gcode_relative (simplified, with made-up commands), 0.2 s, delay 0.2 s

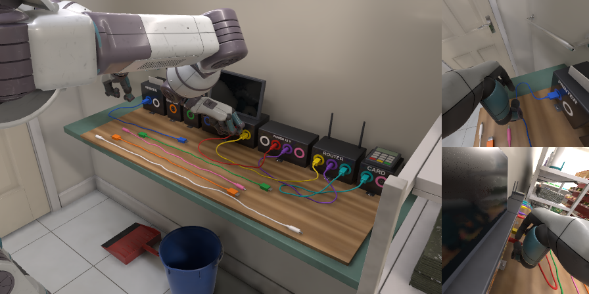R 747 -86 55, 32 -24 -92, 1 -97 26, 0, tips 23 49 133, 27 76 135, 9 56 78. L 630 354 110, 27 5 -96, 12 -99 -2, 13, tips 24 -35 133, 26 -82 135, 9 -54 93. Base. Camera -224 -839 730, 66 55 -51, 64 -77 0

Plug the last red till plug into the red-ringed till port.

T1 G91 G1 X-9.9 Y-0.6 Z12.7 A0.3 B0.0 C-2.2 S16.3
T1 M100 (thumb) 1.1 -11.2 0.1
T1 M100 (index) -0.4 2.3 0.0
T1 M100 (middle) 0.0 -1.6 6.9
T2 G91 G1 X0.0 Y0.0 Z0.0 A0.0 B0.0 C0.0 S13.3
M100 (base) -0.3 0.0 0.0
